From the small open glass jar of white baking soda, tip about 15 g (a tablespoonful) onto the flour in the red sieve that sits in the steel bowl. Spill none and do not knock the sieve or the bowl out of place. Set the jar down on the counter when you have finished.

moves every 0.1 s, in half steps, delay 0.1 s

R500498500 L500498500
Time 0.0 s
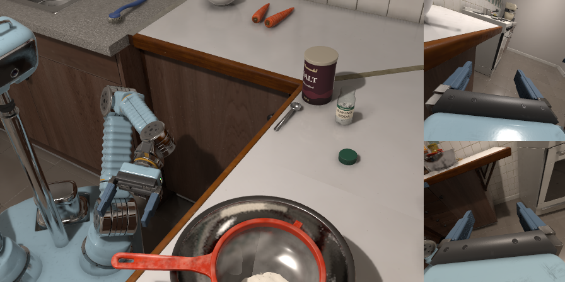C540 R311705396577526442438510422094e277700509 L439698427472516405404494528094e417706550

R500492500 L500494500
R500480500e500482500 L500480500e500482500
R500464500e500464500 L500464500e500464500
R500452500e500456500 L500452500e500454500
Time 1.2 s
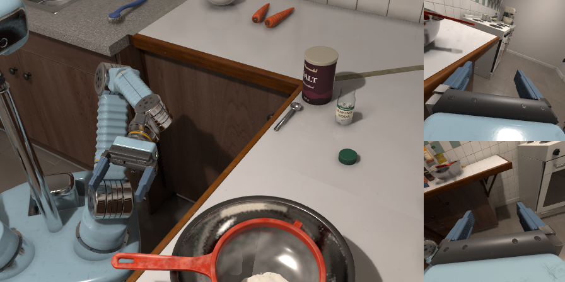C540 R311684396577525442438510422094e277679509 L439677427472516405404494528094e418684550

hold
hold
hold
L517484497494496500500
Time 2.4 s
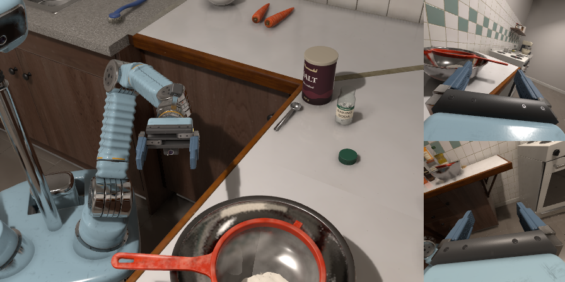C540 R311684396577525442438510422094e277679509 L475653426507487401400495494094e427682547

L632446518480458506500
L633454525483456506500
L633460531484456507500
L634470538487456510500
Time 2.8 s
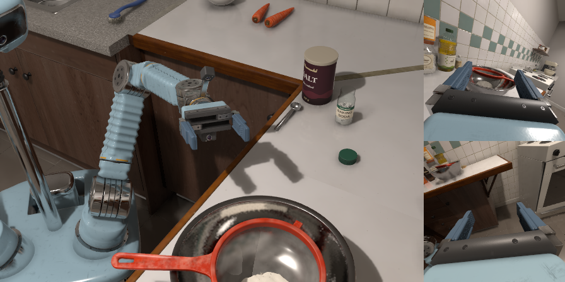C540 R311684396577525442438510422094e277679509 L504643431537476410407489465094e436682543

L633478542490454513500
L630486548493452513500
L629496555496452513500e523490472
L628506562500450517500e504474459
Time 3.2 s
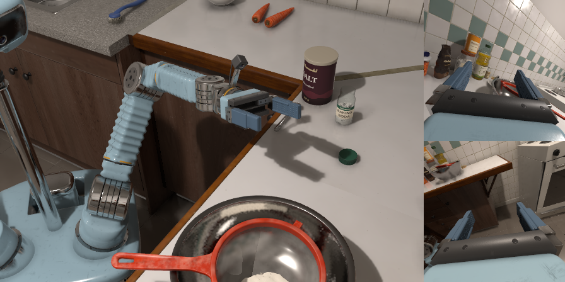C540 R311684396577525442438510422094e277679509 L532641441566476429425478437094e442681538

L623514569501448521500e491460443
L616524576504446524500e481450428
L608532582509444525500
L595542589511442528500
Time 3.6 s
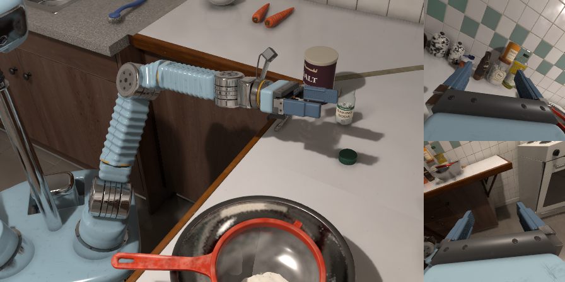C540 R311684396577526442438510422094e277679509 L557646457591492460459471413094e440672524

L582550593514444534500
L558554595516446538500
L536556589517448542500
L512554588517452545500
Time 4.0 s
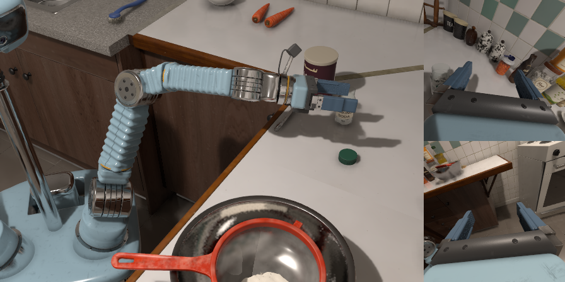C540 R311684396577526442438510422094e277679509 L570658477598520499503477403094e444669510

L489550579517456548500
L471542569514462545500
L461532554511468542500
L462520538509478534500
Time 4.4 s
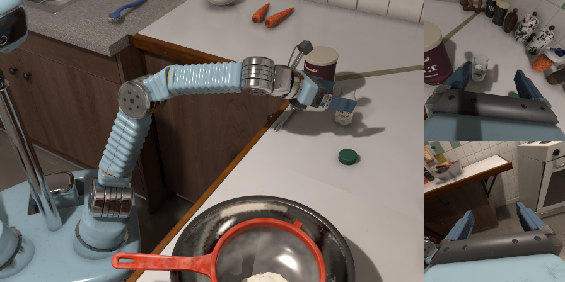C540 R311684396577526442438510422094e277679509 L566667492583549527535493407094e447668500

L468512521507486524500
L479506513503492514500
hold
hold
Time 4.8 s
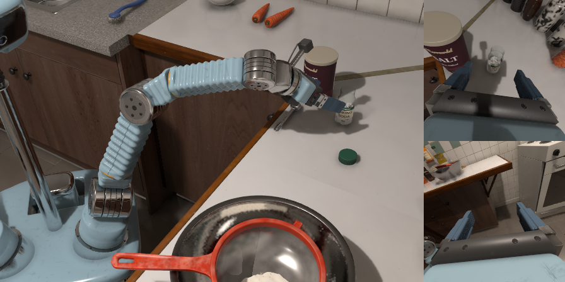C540 R311684396577526442438510422094e277679509 L561669495574558534541500409094e448668497

hold
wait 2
L499494501
hold
L499496501
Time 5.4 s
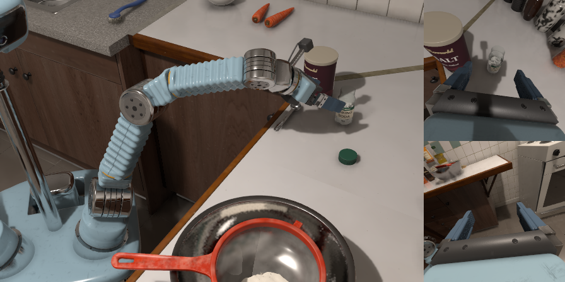C540 R311684396577526442438510422094e277679509 L561669495574558534542500409094e448668496

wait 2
L511504506500500500477
L525514511
L537524514
L544530518
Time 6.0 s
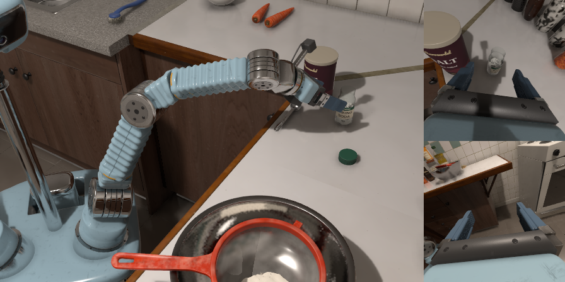C540 R311684396577526442438510422094e277679509 L565672496574558534542500409072e450669491

L548532520
L547530518
L540526517
L533520515e528518497
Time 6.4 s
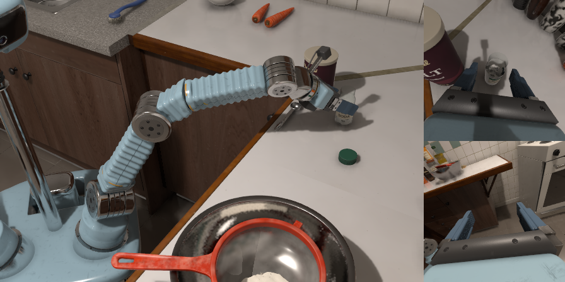C540 R311684396577526442438510422094e277679509 L575679500574558534542500409071e458673484

L521514510
L511506508
L504502501
L501498501
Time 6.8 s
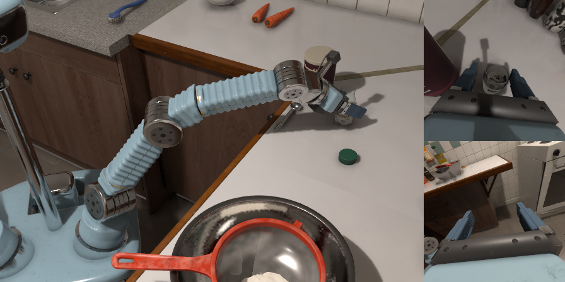C540 R311684396577526442438510422094e277679509 L580682503574558534542500409071e461675484

hold
L499496501500500500460
L499496501500500500460
L497496500500500500460
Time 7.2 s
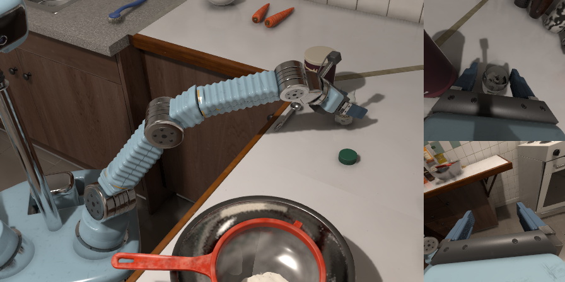C540 R311684396577526442438510422094e277679509 L580683503574558534542500409057e461675484

L497496500500500500460
L499496501500500500490
L499496501500500500490
L499496501501500499490
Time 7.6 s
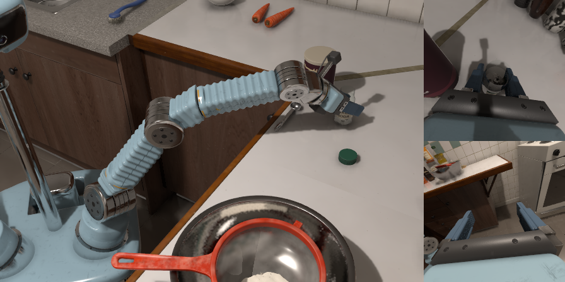C540 R311684396577526442438510422094e277679509 L580683503574558534542500409046e461675484

hold
hold
hold
hold
L494474500
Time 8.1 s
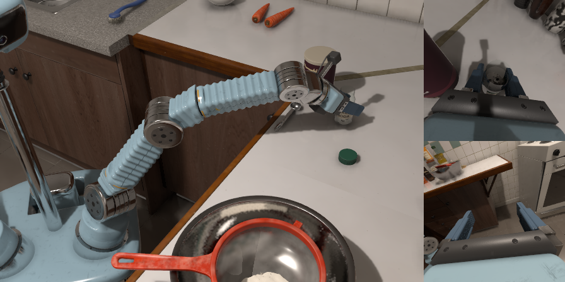C540 R311684396577526442438510422094e277679509 L580683503575557534542500409046e461675484

L489450497500502500500e513510507
L476424490501506501500e514510511
L463412483506512503500e516510510
L459420473513520504500e504502507
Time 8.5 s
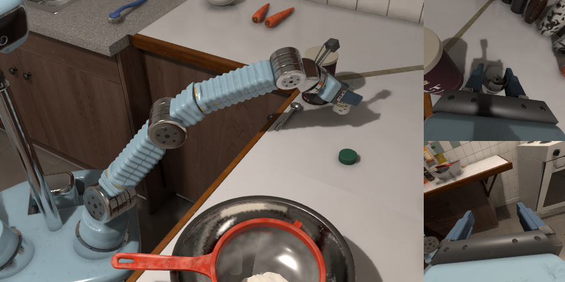C540 R311684396577526442438510422094e277679509 L575669500575558532537503407046e463677485

L459436468518526507500e492494506
L462450462520528506500e484488504
L466460455520530506500e483488503
L470466451520530506500
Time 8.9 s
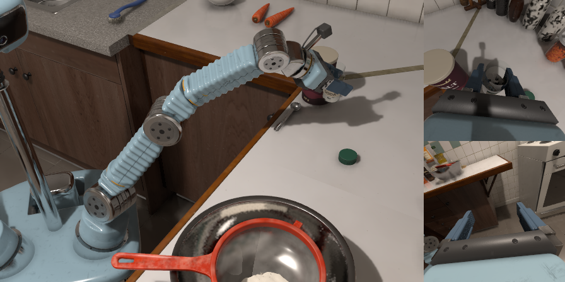C540 R311684396577526442438510422094e277679509 L568658492578557525517518403046e461675486

L472466446521530504500
L472468441521530501500
L473470436520528500500
L473474431520528500500
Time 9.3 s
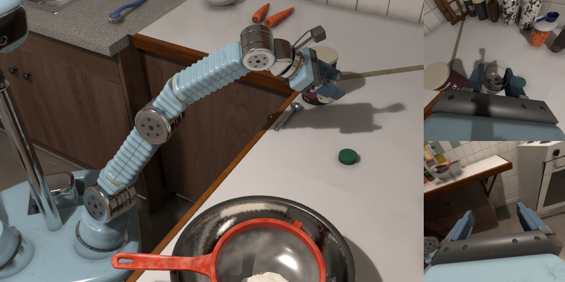C540 R311684396577526442438510422094e277679509 L562652479582555516496533406046e457673485

L476476425520530500500
L476476419521530499500
L477480415520530497500
L476482414520528494500
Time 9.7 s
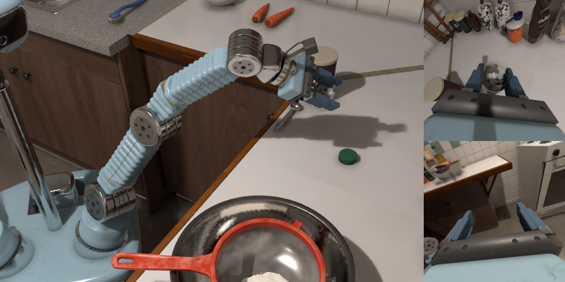C540 R311684396577526442438510422094e277679509 L557648461584553506476548415046e456672480

L474482410520530494500
L476484405518530493500
L476488403520530491500
L474488401518530490500
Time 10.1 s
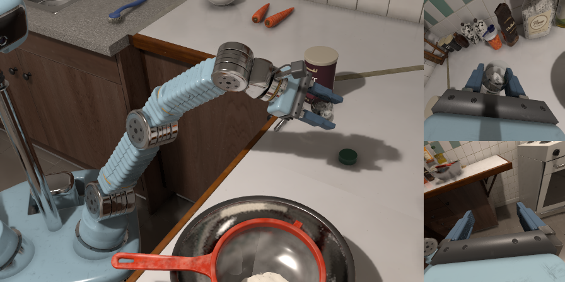C540 R311684396577526442438510422094e277679509 L553645441587549495462561430046e454672476

L471488398518530490500
L471490398517530489500
L470492400517530489500
L470492400516530487500
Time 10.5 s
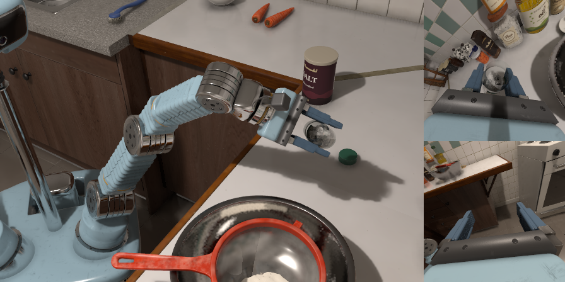C540 R311684396577526442438510422094e277679509 L547644419588544482454573449046e452673469

L470492403516530484500
L469494404516530484500
L466492407513530484500
L466494407513528484500
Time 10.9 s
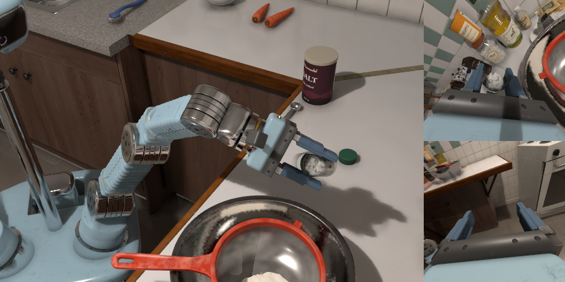C540 R311684396577526442438510422094e277679509 L541644397587537467453583469046e451675462

L464492411511528483500
L470494422510526484500
L474492438507522487500
L481494453506518489500
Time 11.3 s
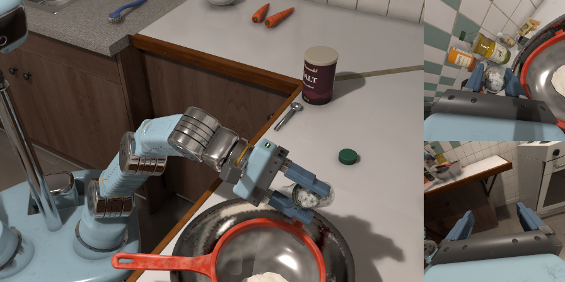C540 R311684396577526442438510422094e277679509 L534643380583531454458589484046e450677456

L486494469503512492500
L493494487501506496500
L497496497
hold
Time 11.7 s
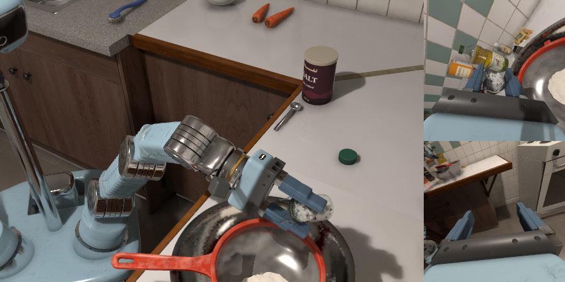C540 R311684396577526442438510422094e277679509 L533643375582529450461591488046e450678455

hold
hold
hold
L507498493504500490500
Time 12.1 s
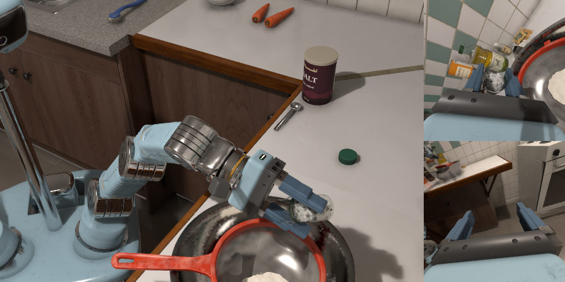C540 R311684396577526442438510422094e277679509 L533643375582529450460591488046e450678455

L516500484508500480500
L517502486513500473500
L511502491514500469500
L504500501515500467500
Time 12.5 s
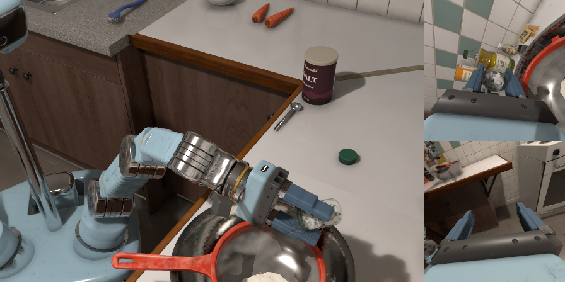C540 R311684396577526442438510422094e277679509 L536644372586518452478597496046e450676458

L497502506517500466500
L493502510517502466500
L492498509517502466500
L493488510517500466500
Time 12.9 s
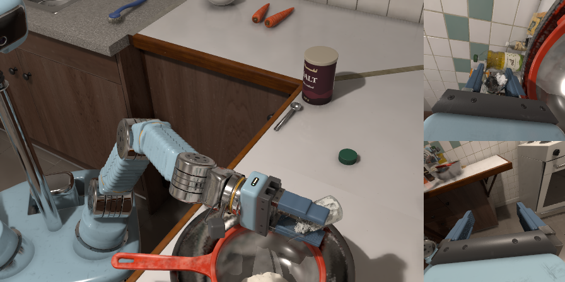C540 R311684396577526442438510422094e277679509 L535645373588502453503600509046e448671467

L492480509515500467500
L492478506513500473500
L489480500508500480500
L467488487506500489500
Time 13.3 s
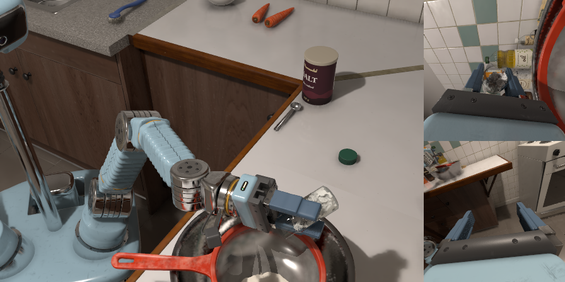C540 R311684396577526442438510422094e277679509 L533642374587489452523596519046e447670470

L452492480
L489494497
L531496517
L511498508
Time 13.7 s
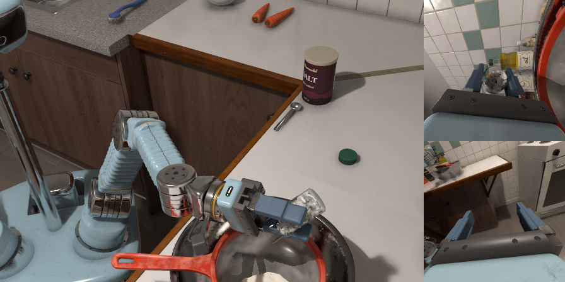C540 R311684396577526442438510422094e277679509 L531641373587488452524595520046e447670470

L467496487
L487496496
L531496517
L511496508
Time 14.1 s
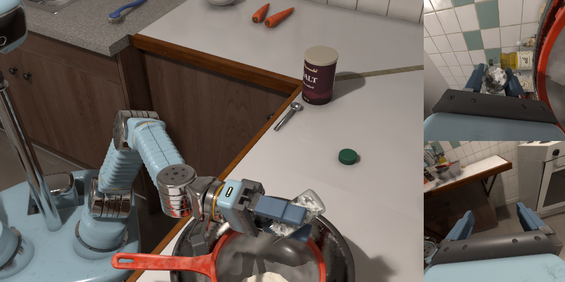C540 R311684396577526442438510422094e277679509 L531641373587488452524595520045e447670470

L467496487499500499500
L489496497
L537496520
L540496522
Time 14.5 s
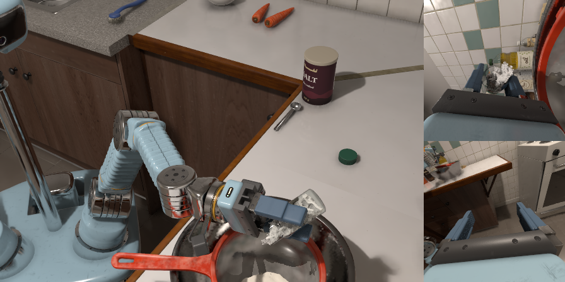C540 R311684396577526442438510422094e277679509 L532641373587487452525595520045e447670470

L514496511
hold
hold
hold
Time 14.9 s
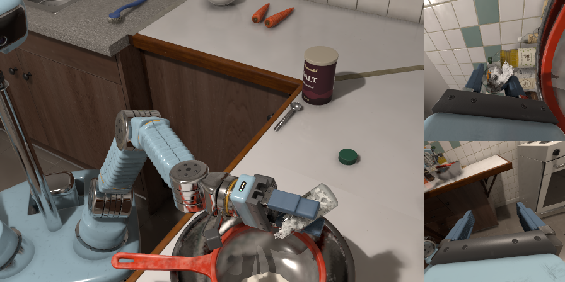C540 R311684396577526442438510422094e277679509 L534641374587487452525595520045e447670471

hold
hold
hold
hold
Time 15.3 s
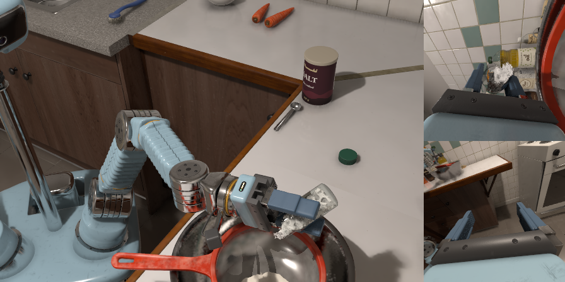C540 R311684396577526442438510422094e277679509 L534641374587487452525595520046e447670471

L497492500504500493500
L492488497507500487500
L466490486
L450494479
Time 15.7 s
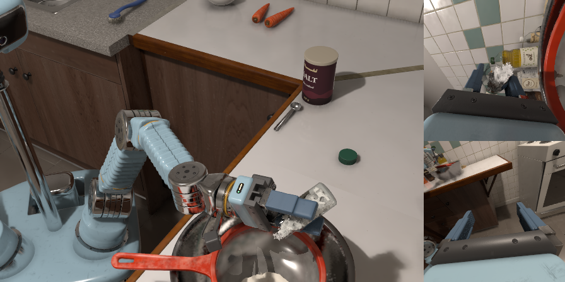C540 R311684396577526442438510422094e277679509 L531640373586484452530593523046e447670471

L487494496
L533496518
L511496508
L467496487
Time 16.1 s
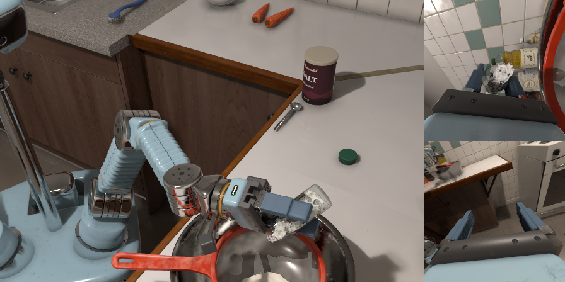C540 R311684396577526442438510422094e277679509 L531640373586484452530593523046e447670471

L487496496
L537496520
L543496522
L517496511
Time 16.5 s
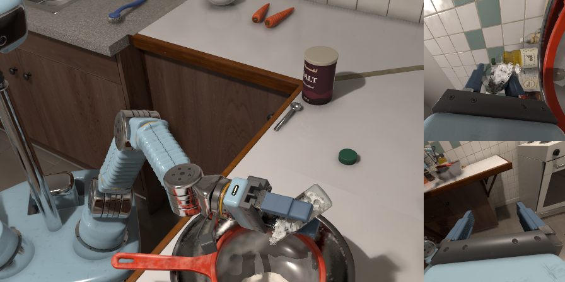C540 R311684396577526442438510422094e277679509 L533640374586484452530593523045e447670471

L501502504496500507500
L503508503493500516500
L504514501489500523500
L506518500486500528500
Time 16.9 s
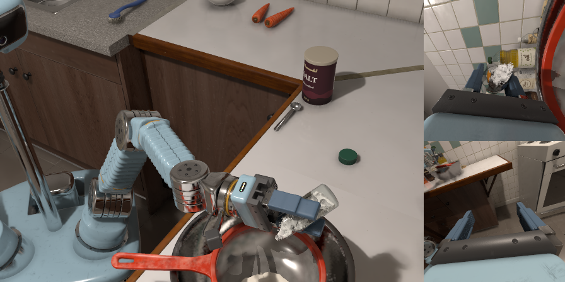C540 R311684396577526442438510422094e277679509 L534642374587490452520596518045e447670470

L506514497486500531500
L504508496485498533500
L503500494483500531500
L503494494485500530500
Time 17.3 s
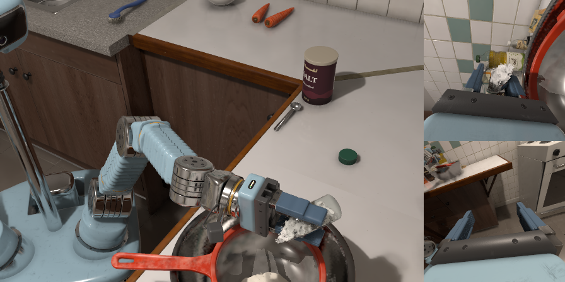C540 R311684396577526442438510422094e277679509 L535645373588506453497600506045e448672465

L500490494485500530500
L497490494485500533500
L492490503485500530500
L482490510485500530500
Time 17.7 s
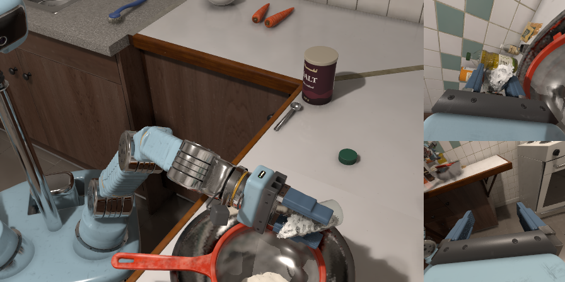C540 R311684396577526442438510422094e277679509 L535644371585520451474596495045e450677457

L477488517487500524500
L480492517492500517500
L489494511496500510500
hold
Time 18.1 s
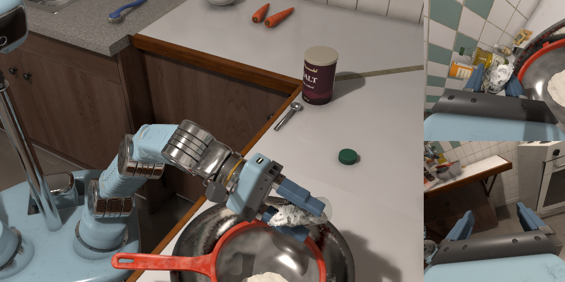C540 R311684396577526442438510422094e277679509 L531643374582528449461591488046e450677455

L499498501
hold
hold
hold
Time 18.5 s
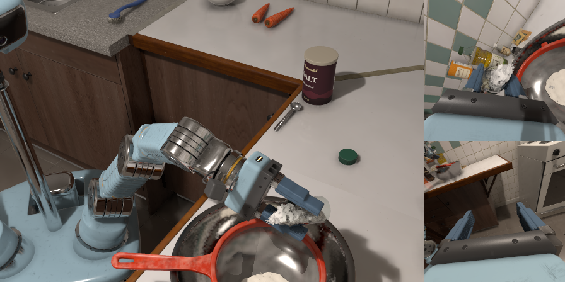C540 R311684396577526442438510422094e277679509 L531643374581529449461591488045e450677455

hold
L508498494503500492500
L518500487508500483500
L520502486513500476500
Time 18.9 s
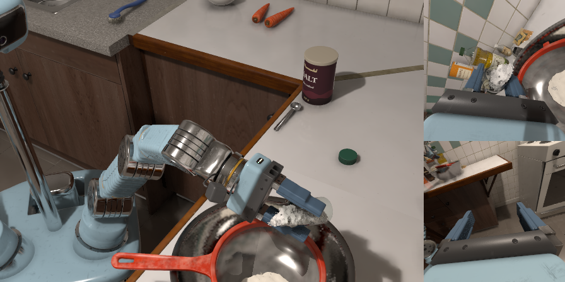C540 R311684396577526442438510422094e277679509 L533644373583525450466594491046e450678455

L517500491513500470500
L508500503514500469500
L500502508515500467500
L497502511515500467500e485474541
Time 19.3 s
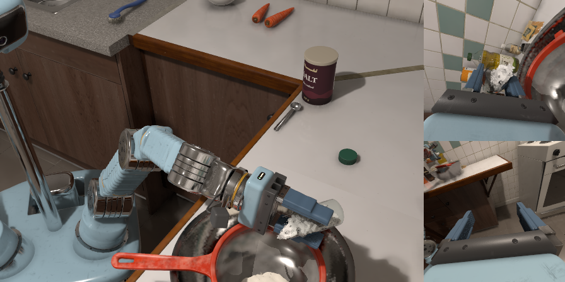C540 R311684396577526442438510422094e277679509 L536645372587511453488599502046e449674462

L496500510514500469500
L496494510515500470500
L493486510515500470500
L493478507514500469500
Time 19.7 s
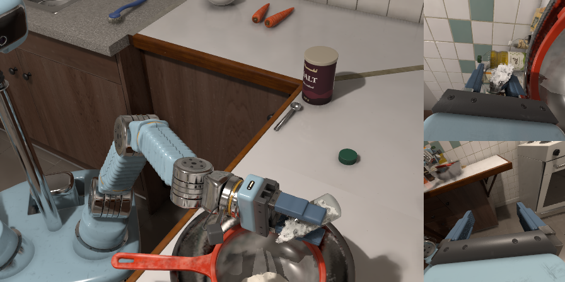C540 R311684396577526442438510422094e277679509 L535644374588496453511598513046e447670469

L493476504514500469500
L493478501513500476500
L489482500508500483500
L466488486504500490500
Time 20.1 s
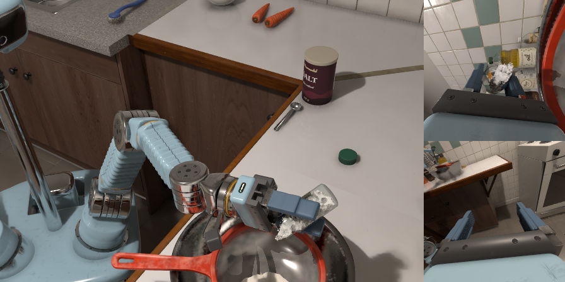C540 R311684396577526442438510422094e277679509 L533640374586485452529593522045e446670470

L450494479
L487496496
L533496518
L511496508
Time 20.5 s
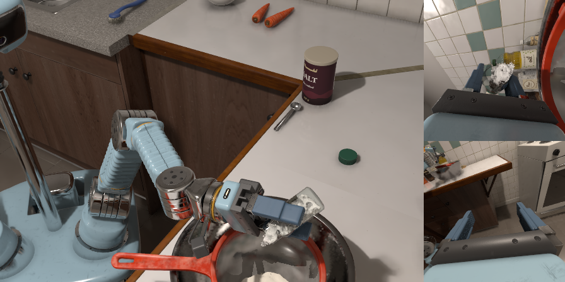C540 R311684396577526442438510422094e277679509 L531640373586484452530593523045e446669470

L467496487
L487496496
L531496517
L511496508
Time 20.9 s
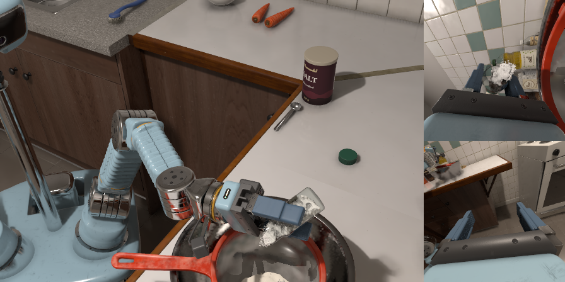C540 R311684396577526442438510422094e277679509 L531640372586484452530593523045e446669470

L469496489
L487496496
L537496520
L541496524
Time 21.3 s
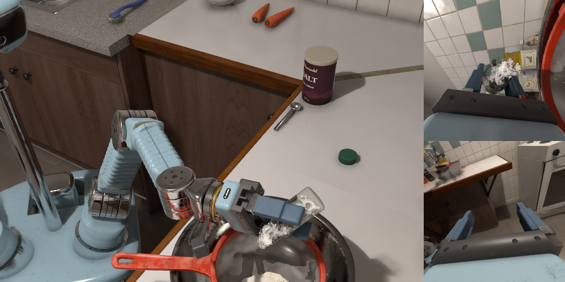C540 R311684396577526442438510422094e277679509 L531640373586484452530593523045e446670470

L514496511
hold
hold
hold
